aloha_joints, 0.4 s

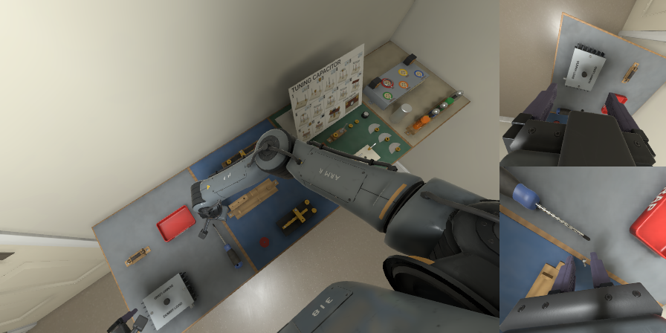R joints 61 -2 -124 59 -48 -10 -158, 396 -11 34, 0 0 -100, 71 70 0, 30. L joints -33 -3 8 134 55 -100 35, 221 325 219, 11 -9 -99, 99 14 10, 94. Torso joints 651. Base. Head -36 69. Camera 205 -33 956, 29 -22 -93, -59 -81 0
[-0.572, -0.052, 0.141, 2.340, 0.966, -1.739, 0.604, 1.00, 1.061, -0.031, -2.167, 1.032, -0.838, -0.171, -2.762, 0.32, 0.651, 0.000, 0.000, 0.000, -0.635, 1.198]

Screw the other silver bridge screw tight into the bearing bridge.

[-0.572, -0.051, 0.141, 2.340, 0.966, -1.739, 0.605, 1.00, 1.026, -0.056, -2.186, 0.957, -0.811, -0.151, -2.789, 0.32, 0.651, 0.000, 0.000, 0.000, -0.633, 1.198]
